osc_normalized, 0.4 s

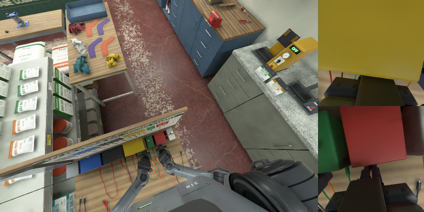R 205 -32 65, 36 0 -93, 0 -100 0, 11. L 206 109 65, 36 0 -93, -1 -100 0, 11. Base. Camera 211 -19 1058, 34 -12 -93, -33 -94 0

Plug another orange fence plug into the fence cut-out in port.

[-0.113, 0.007, -0.016, -0.009, 0.060, 0.008, 1.00, -0.114, -0.010, -0.020, 0.000, 0.044, -0.008, 1.00, 0.006, 0.000, 0.000]
